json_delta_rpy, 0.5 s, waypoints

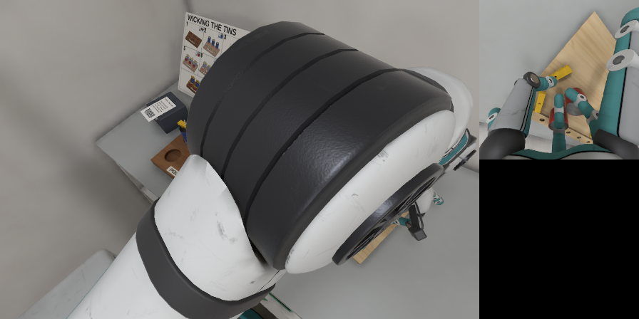R 658 -121 65, -1 0 -100, 35 94 0, 23, tips 0 -19 147, 113 -37 129, 11 16 146, -11 15 147, -113 -36 129. Base. Camera 269 -102 672, 36 49 -80, 69 -71 -12

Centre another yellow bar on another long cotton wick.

{"arm": {"position": {"x": 2.2, "y": -7.2, "z": -14.6}, "rotation": {"roll": 0.0, "pitch": -0.4, "yaw": 1.5}, "grip": 0.15, "thumb": {"thumb_x": 0.0, "thumb_y": -0.5, "thumb_z": 0.9}, "index": {"index_x": 0.0, "index_y": 0.0, "index_z": 0.1}, "middle": {"middle_x": 0.1, "middle_y": 0.1, "middle_z": 0.0}, "ring": {"ring_x": -0.2, "ring_y": 0.0, "ring_z": 0.0}, "little": {"little_x": 0.5, "little_y": -0.2, "little_z": 0.5}}, "base": {"forward": -0.2, "left": 0.0, "turn_left": 0.0}}
